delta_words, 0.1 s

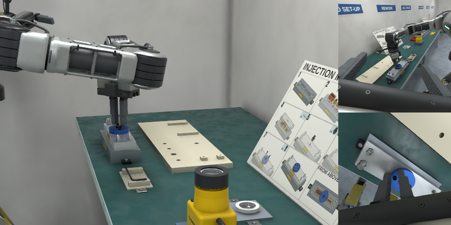R -142 392 1509, 0 100 0, 88 0 -47, 17. L -411 152 1713, 75 7 -65, -63 35 -69, 110. Base. Camera 471, 0 24 97, 100 0 0

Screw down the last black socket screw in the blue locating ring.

R left 4 down 1 away 1 ccw 28 open 6 L right 0 B500500500
